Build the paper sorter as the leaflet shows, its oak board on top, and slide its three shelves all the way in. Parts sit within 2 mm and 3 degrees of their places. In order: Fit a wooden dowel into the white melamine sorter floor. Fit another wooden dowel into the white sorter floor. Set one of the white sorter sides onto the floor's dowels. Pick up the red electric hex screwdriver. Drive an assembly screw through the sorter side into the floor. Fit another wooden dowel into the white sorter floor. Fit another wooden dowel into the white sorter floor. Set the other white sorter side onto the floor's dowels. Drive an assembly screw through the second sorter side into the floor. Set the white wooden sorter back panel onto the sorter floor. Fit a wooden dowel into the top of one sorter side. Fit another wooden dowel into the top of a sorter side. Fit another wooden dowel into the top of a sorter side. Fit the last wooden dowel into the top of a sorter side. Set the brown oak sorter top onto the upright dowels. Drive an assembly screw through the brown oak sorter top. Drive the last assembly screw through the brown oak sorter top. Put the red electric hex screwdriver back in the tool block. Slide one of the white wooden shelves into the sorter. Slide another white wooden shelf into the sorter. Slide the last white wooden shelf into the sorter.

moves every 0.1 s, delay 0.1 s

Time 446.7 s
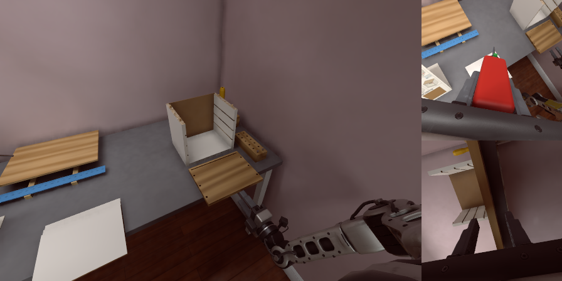C538 R531646349455500589500600500045e590584289 L392537293516582554596500472042e376520197 E475539

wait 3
R499499501
hold
R500500501
hold
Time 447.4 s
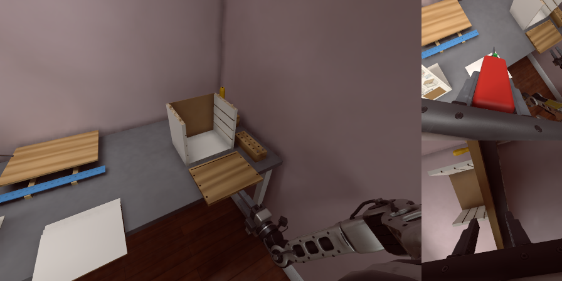C538 R530646350455500589500600500045e590584289 L392537293516582554596500472042e376520197 E475539

hold
R498500505
R495500510
R493500514501500500500
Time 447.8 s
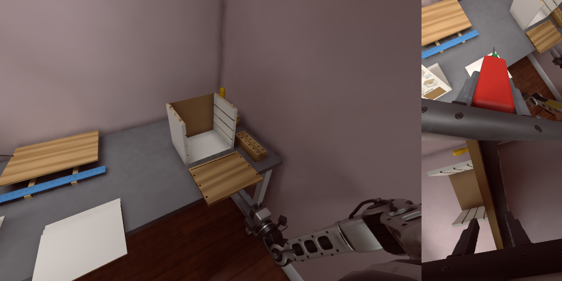C538 R530646351455500589500600500045e590584290 L392537293516582554596500472042e376520197 E475539

R492500516
R490499520
R489500521
R491500517
